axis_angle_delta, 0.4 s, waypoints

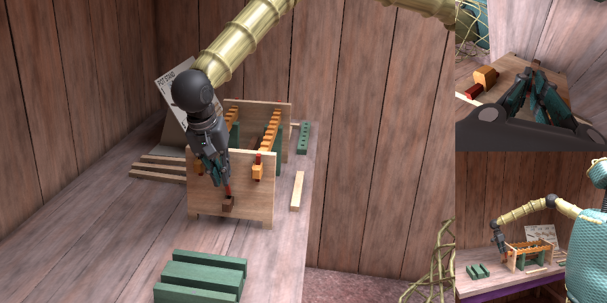R 768 160 162, -21 -29 -94, 98 -6 -20, 9. Base. Camera 611 1066 621, 14 -91 -40, -99 -16 0

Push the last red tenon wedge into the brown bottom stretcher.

position: -0.1 -0.4 -0.8; gripper: 0.0
base: 0.0 0.0 0.0
